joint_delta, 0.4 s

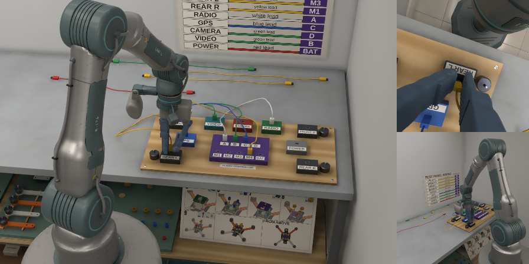R joints 43 16 124 -2 52 -21, 300 -258 828, -17 11 -98, 35 94 5, 11. Torso joints 26. Base. Camera -950 -66 1964, 74 -17 -65, -24 -97 -3

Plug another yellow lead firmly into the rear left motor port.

R527450570550391432489
